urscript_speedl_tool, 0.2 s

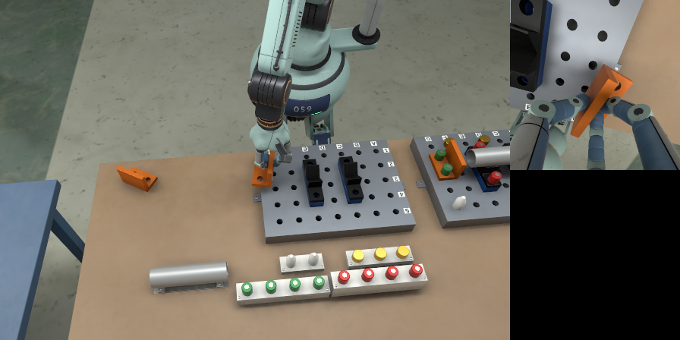R 12 838 635, -1 100 -1, -99 -1 12, 6, tips 0 -16 146, 6 6 144, -6 6 144. Base. Camera 961, -2 81 59, 100 3 0

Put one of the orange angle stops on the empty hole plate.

speedl(in_tool([0.003, -0.115, 0.016, 0.00, 0.00, -0.62]), a=5)
rq_move(234)
set_thumb([0.000, 0.000, 0.000])
set_index([0.000, 0.000, 0.000])
set_middle([-0.005, -0.001, -0.001])
set_base([0.000, 0.000, 0.00])
